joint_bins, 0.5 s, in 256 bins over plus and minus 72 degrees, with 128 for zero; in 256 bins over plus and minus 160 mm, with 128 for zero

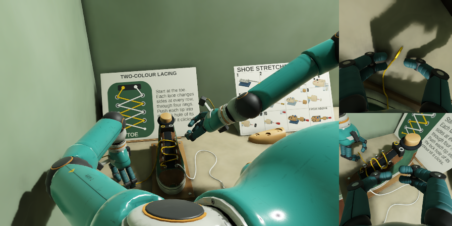R joints 104 68 -105 124 20 -42 173, 545 -107 160, 73 37 -57, 55 -82 17, 13, tips 0 -15 129, 12 14 130, -12 14 131. L joints 80 30 -61 55 73 -85 -132, 594 130 6, 1 0 -100, 99 16 1, 32, tips 0 25 130, 12 -24 131, -12 -23 130. Torso joints 472. Base. Camera -125 320 613, 79 -42 -44, -49 -87 -5

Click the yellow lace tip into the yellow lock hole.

128 128 128 128 128 128 128 26 128 128 128 128 128 128 128 128 128 127 127 128 126 127 129 127 66 128 128 128 128 128 128 128 127 129 128 128 128 128
